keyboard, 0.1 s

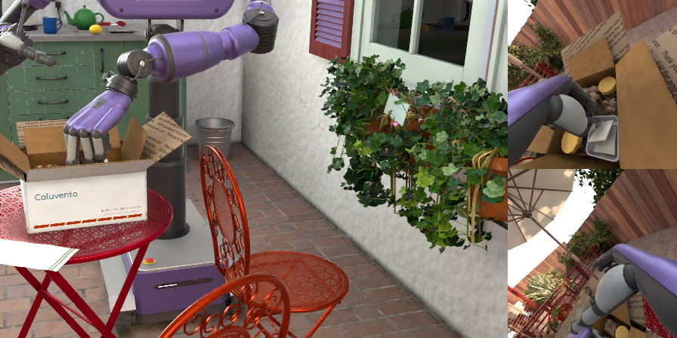R -649 308 1791, 70 16 -70, -70 -3 -71, 168, tips 26 -19 216, 37 182 218, 7 183 219, -22 184 213, -49 181 180. L -447 609 1748, -1 100 -1, 64 1 77, 0, tips 27 -70 216, 42 -89 219, 10 -95 217, -18 -72 99, -38 -73 90. Camera 1400, 1 31 95, 100 -3 0

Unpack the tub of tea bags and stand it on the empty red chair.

L> r15 ring 1 -2 0
